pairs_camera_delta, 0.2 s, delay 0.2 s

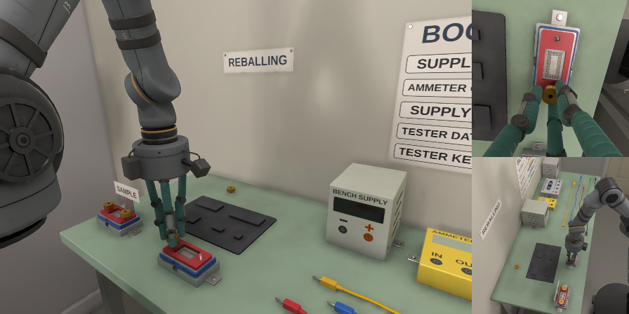R -129 158 576, 4 95 31, 21 30 -93, 24. Base. Camera 384, -4 -95 -31

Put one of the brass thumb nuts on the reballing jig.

position x=+0 y=+5 z=+2 rotation rx=+0.1 ry=+0.0 rz=+0.0 grip=-3 | base forward=+0 left=+0 turn_left=+0.0
